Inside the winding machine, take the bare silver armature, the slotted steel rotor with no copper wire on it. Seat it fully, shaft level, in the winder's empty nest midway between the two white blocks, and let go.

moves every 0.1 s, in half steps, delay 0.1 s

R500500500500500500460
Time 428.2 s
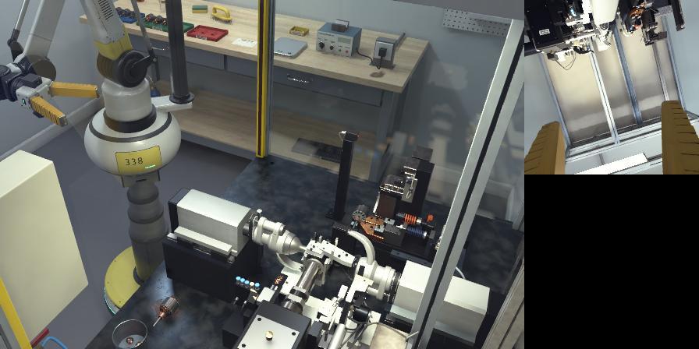C537 R391651526594507466535492594111e377576605

R511500492495498505460
R524500479486494513460
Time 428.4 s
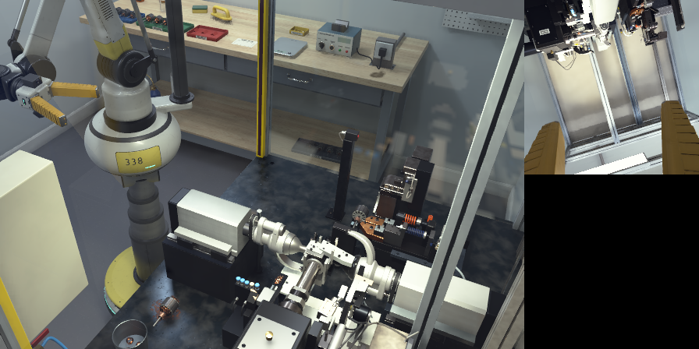C537 R391651526594507466535493594111e377576605

R547500462474488524500
R567500446464484534460
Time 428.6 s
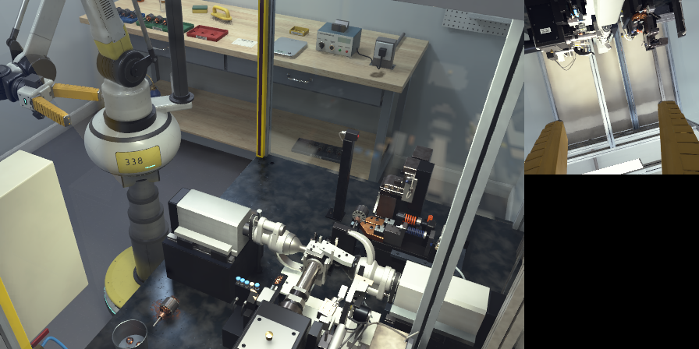C537 R394651523594511468532500595095e378575605

R580502441455482542460
R583504444453480542460
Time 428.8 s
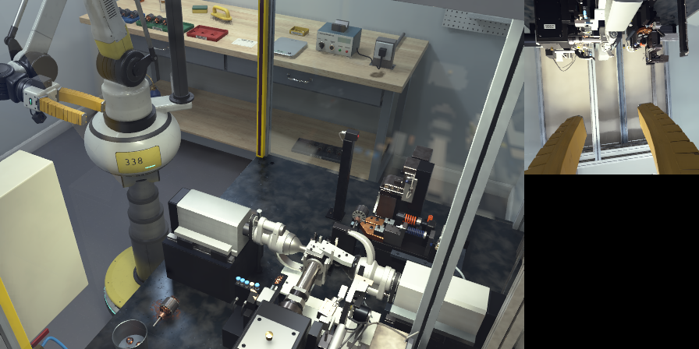C537 R402651516594519473524517596061e381575606

R583506448451476541465
R584510452451474539500
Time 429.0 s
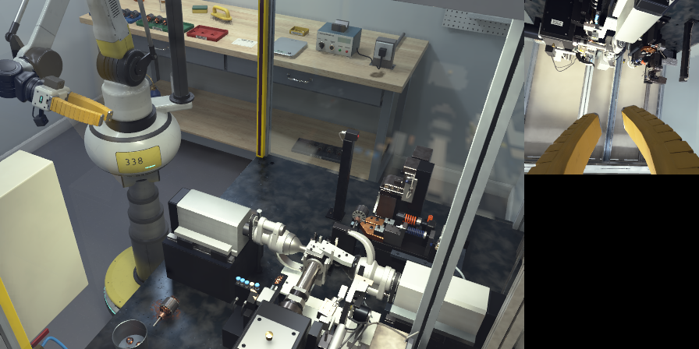C537 R411652511593529477512536593020e384574607

R583514457450474537500
R583516465450472535500
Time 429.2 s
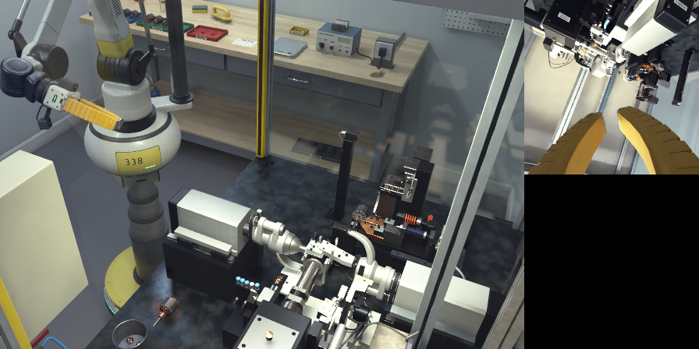C537 R419653506590538481497552585017e386574607

R584518471448468533500
R584520471449468531500
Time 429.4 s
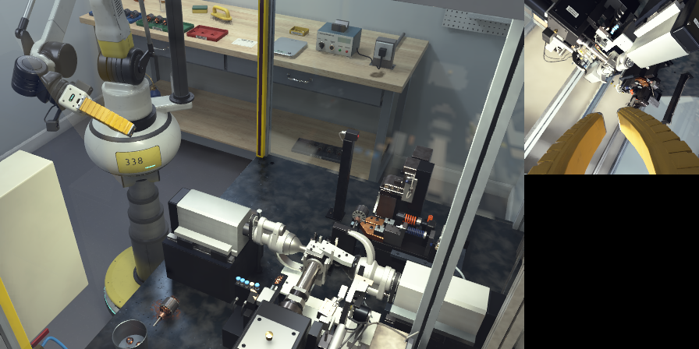C537 R428655502587546483481565574017e388574607

R585524475449466531500
R587526478449464531500
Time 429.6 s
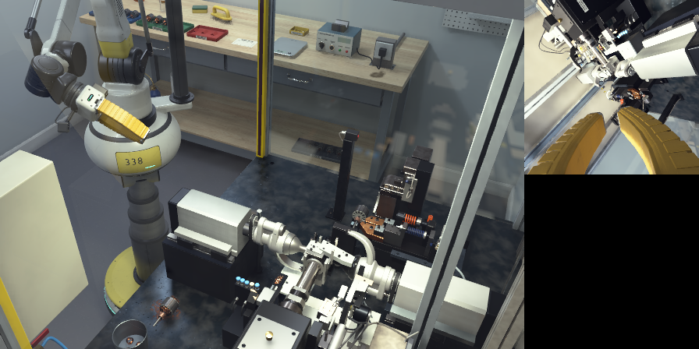C537 R437657499584552485465573559017e389574606

R587530484449464529500
R585532487448462527500
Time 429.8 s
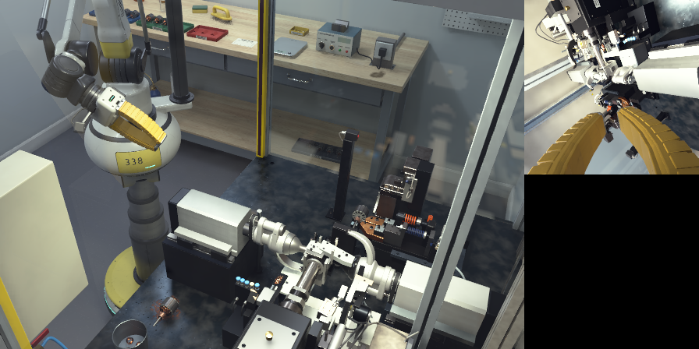C537 R446660497580559486450577539017e391575604

R584534491448462525500
R588534492448460525500
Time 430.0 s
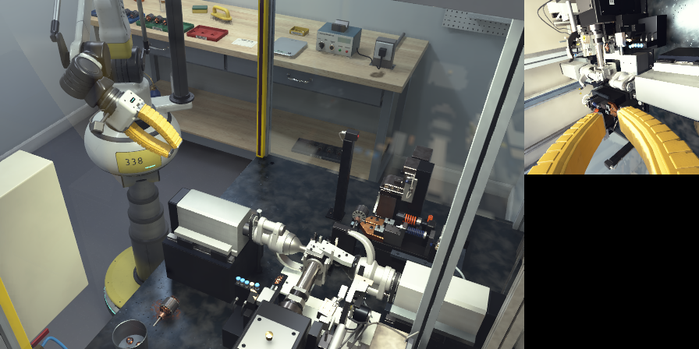C537 R454663496576564486439577517017e393575603

R587536497450460524500
R586538501451458522500
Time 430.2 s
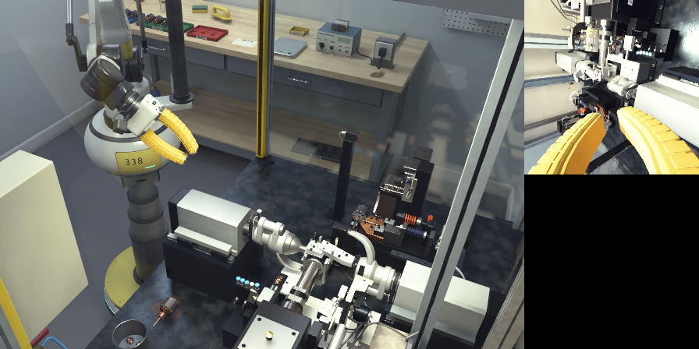C537 R463667495572568485431572494017e395576601

R587542505451458520500
R589544506451458520500
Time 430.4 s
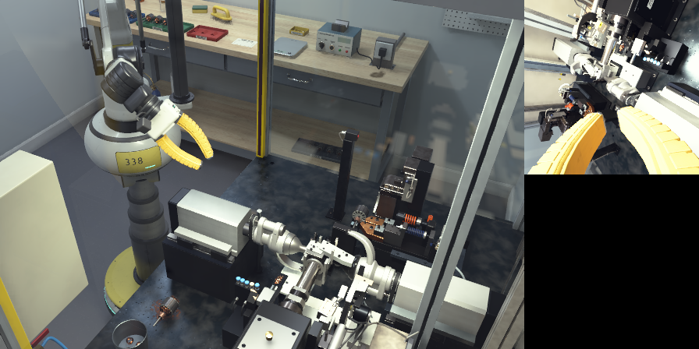C537 R472671495569570484428564472017e398576598

R588544511451458520500
R589544515451456520500
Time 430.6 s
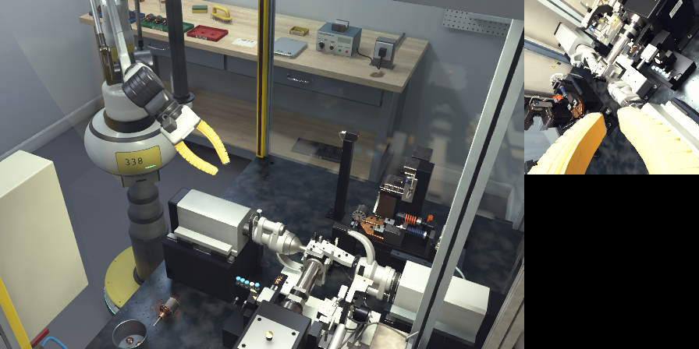C537 R482675496566572482430552452017e401577596

R592546520451456518500
R592546522451456518500
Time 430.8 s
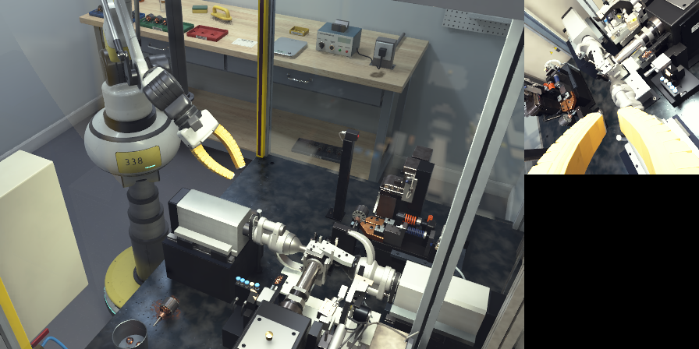C537 R491680497564574479436537433017e405578594

R593548528450454516500
R590548531452456516500
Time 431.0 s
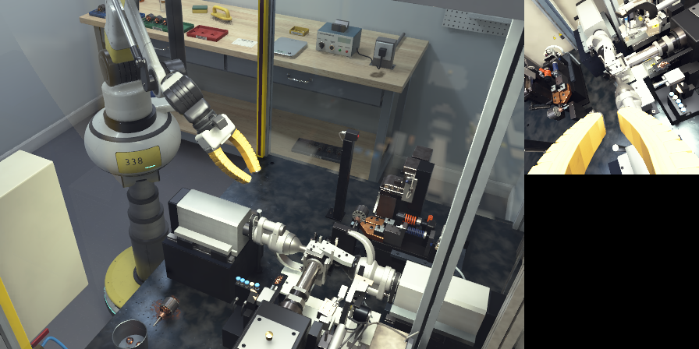C537 R500685500563574476446520418017e410580592

R593550536450454516500
R591548539450456516500
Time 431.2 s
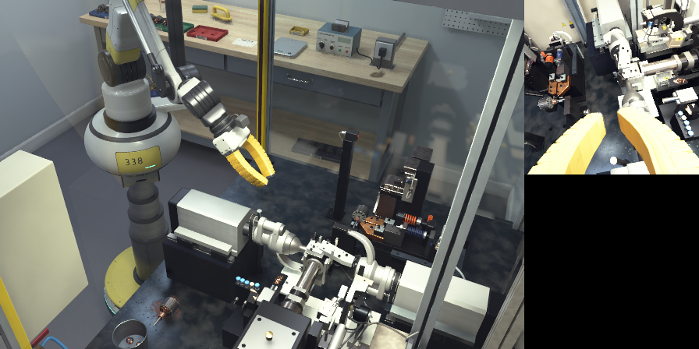C537 R510690503563573474459502409017e415582590

R593550546450454514500
R590550553451456512500
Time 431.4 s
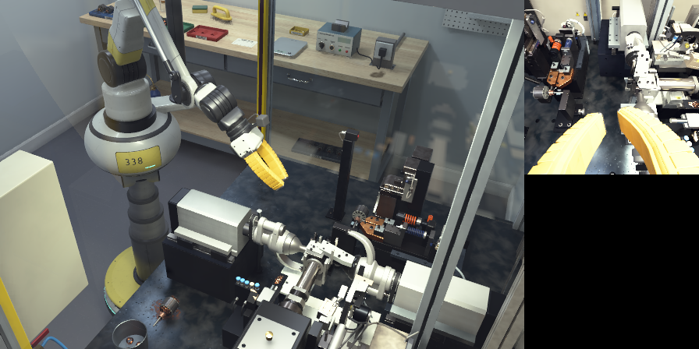C537 R520695507563572471475483405017e421585588

R593550557451456512500
R594550561451454512500
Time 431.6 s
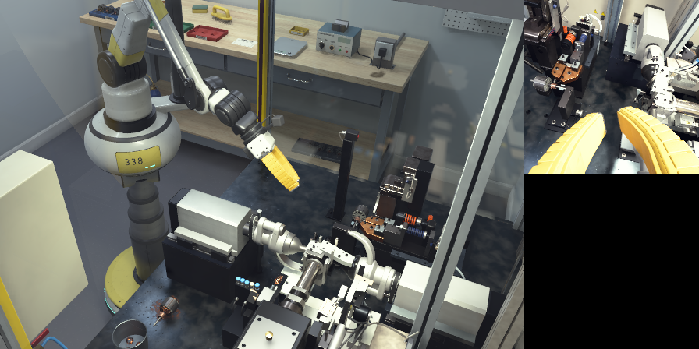C537 R529700512565569468491466406017e427588587

R593550565451454512500
R588550570451456510500
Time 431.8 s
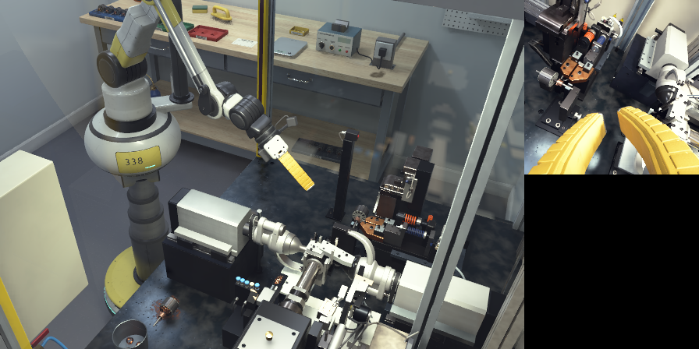C537 R539706518567567467508450414017e434591587

R586548581449456508500
R585548587451458508500
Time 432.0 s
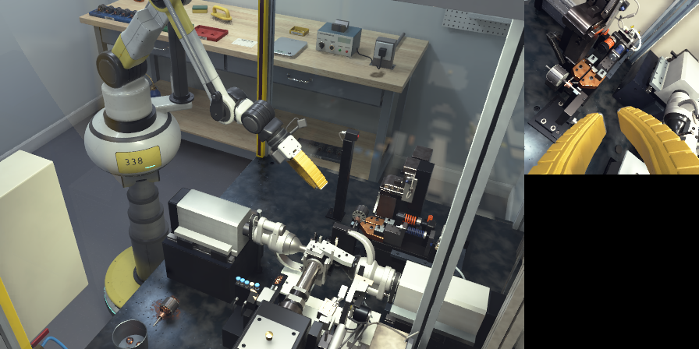C537 R548711526570563466523436427017e441596587

R584550591451456508500
R581550590451458508500
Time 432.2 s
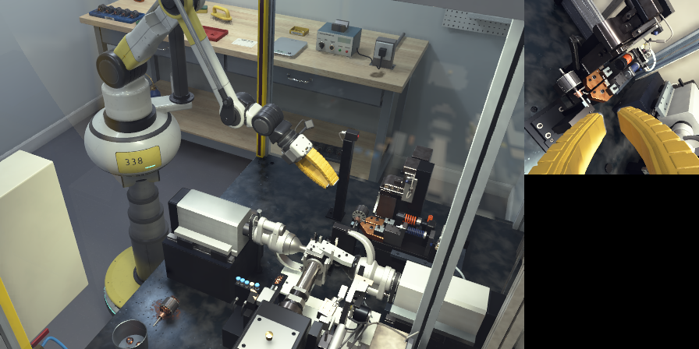C537 R557716535573559466535425444017e449601589

R576558581458464506500
R564570565470474504500
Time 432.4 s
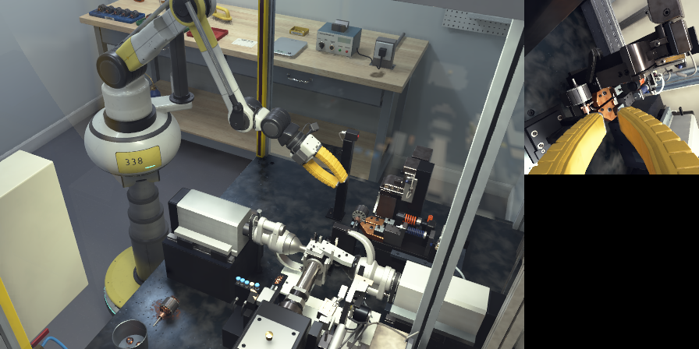C537 R566721544576555467544418464017e456606591

R545570540486486501500
R527558521494494501500
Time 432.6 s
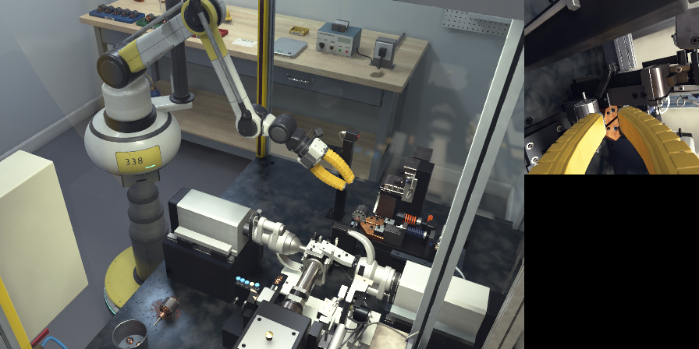C537 R572729550578553468547415475017e462614593

R512534510
R503514504
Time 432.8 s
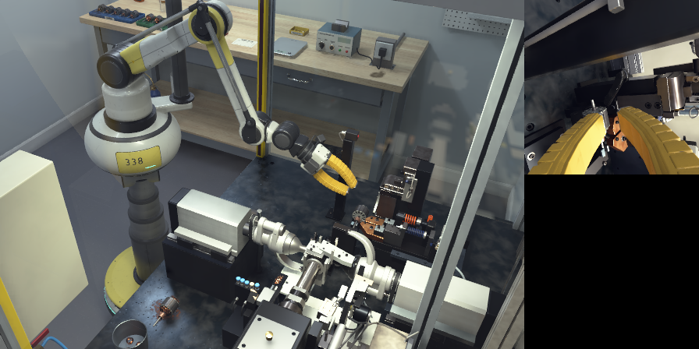C537 R574734551579553468548415477017e467620593

hold
hold
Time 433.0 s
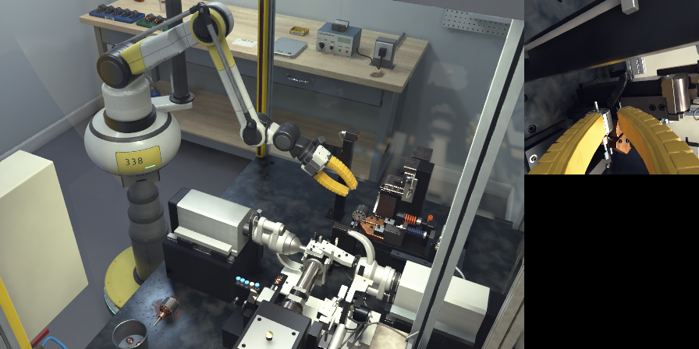C537 R574735552579553468548415477017e468621593

R502502500
R509518502
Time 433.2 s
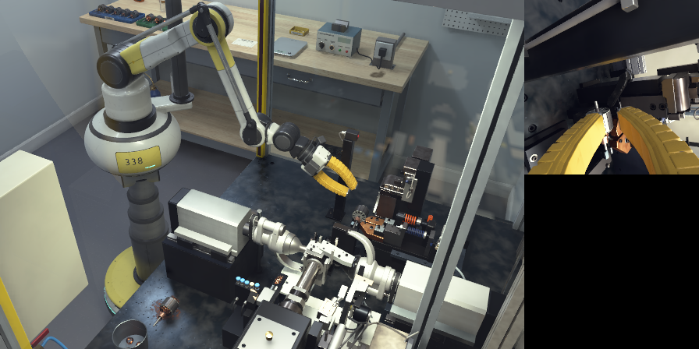C537 R574735551578553468548415477017e468621593

R517536505500498500500
R527552503
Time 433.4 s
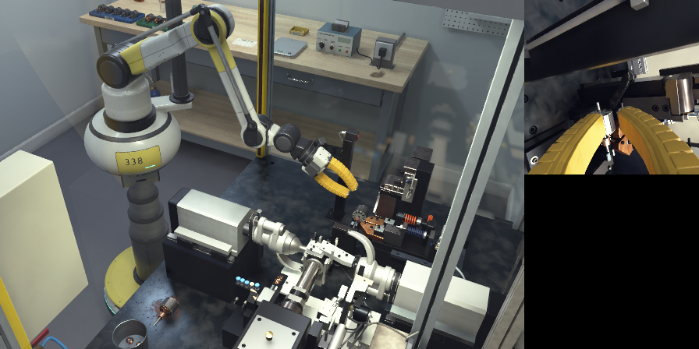C537 R575737552578553468548415477017e468623593

R535558499
R539548492
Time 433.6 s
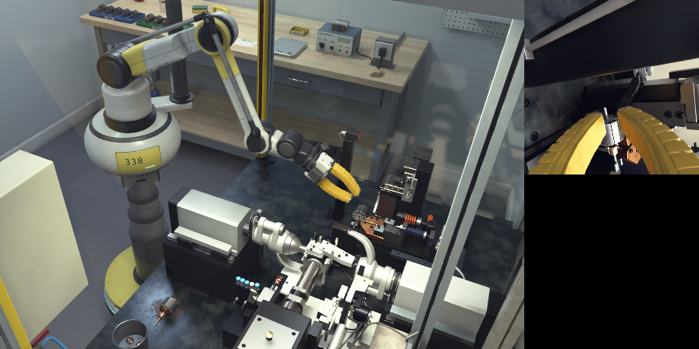C537 R578743552579553469548415477017e471628593

R538536486
R532524485
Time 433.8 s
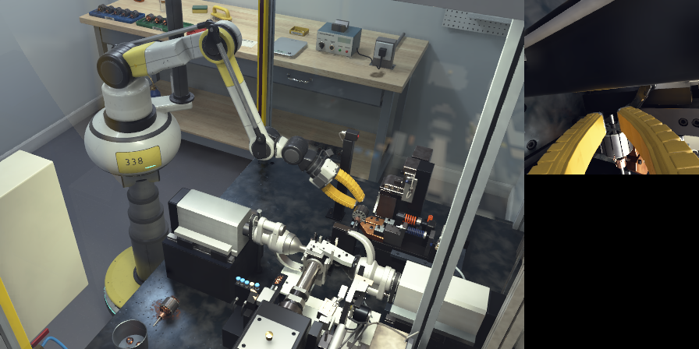C537 R583748551579553469548415477017e473634592

R524516489
R513508495
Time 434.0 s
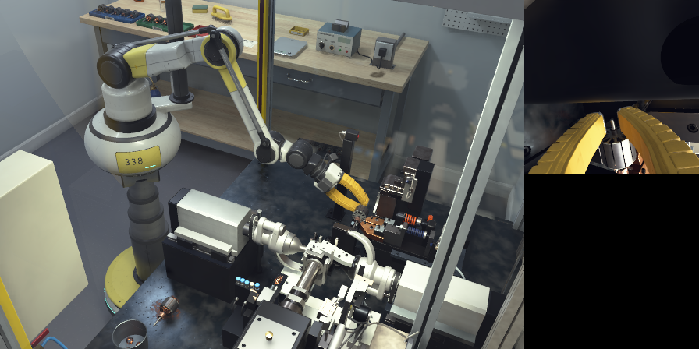C537 R586750549579553469548415477017e475638592

hold
hold
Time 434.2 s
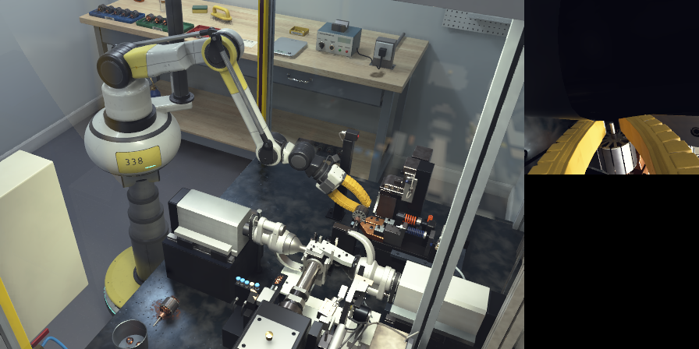C537 R587751549579553469548415477017e475639591

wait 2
R502500498
hold
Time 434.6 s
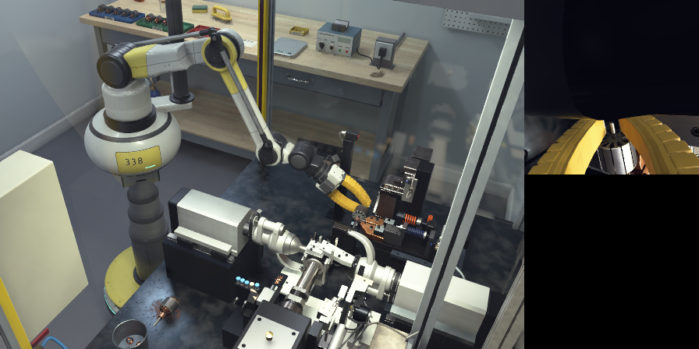C537 R587751549579553469548415477017e475639591

hold
hold
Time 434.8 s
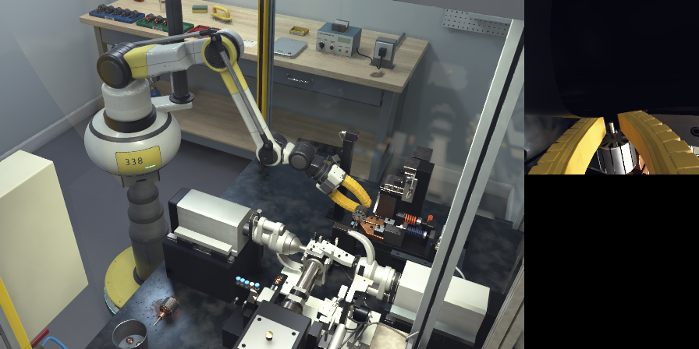C537 R587751549579553469548415477017e475639591

R500500500500500500483
hold
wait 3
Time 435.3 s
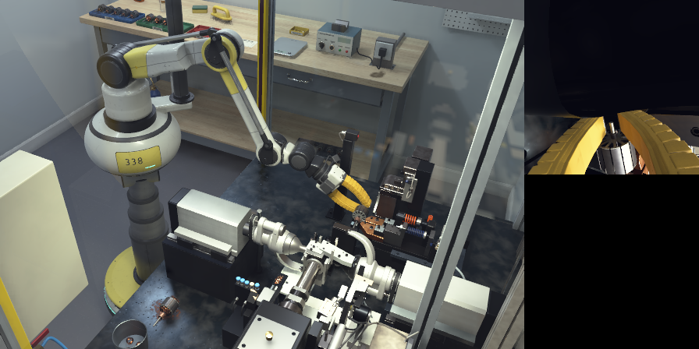C537 R587751549579553469548415477016e475639591

hold
hold
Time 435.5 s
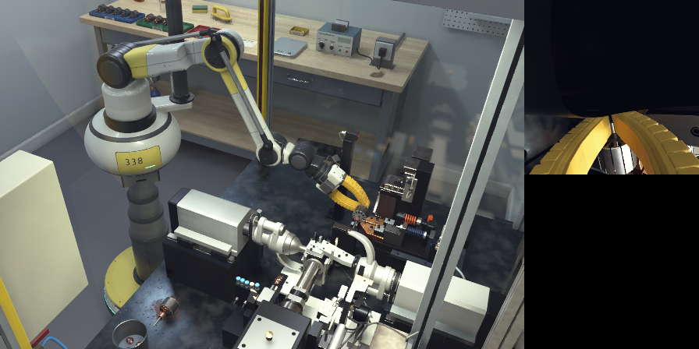C537 R587751549579553469548415477003e475639591

hold
R502500502
R504500507
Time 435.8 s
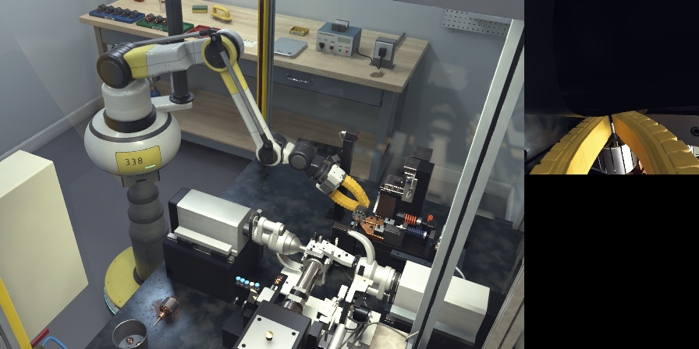C537 R587751549579553469548415477003e475639591

R507500513
R507500515
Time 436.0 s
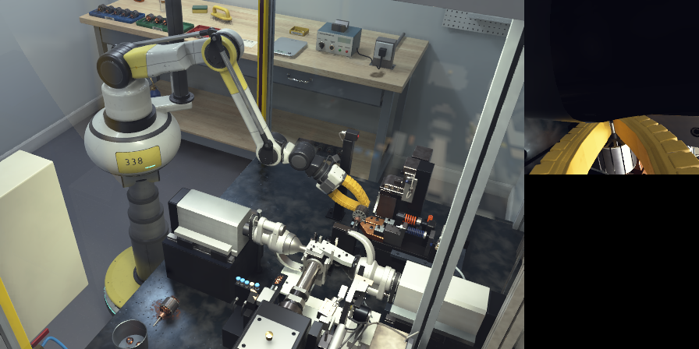C537 R587751549579553469548415477003e475639592

R506500511
hold
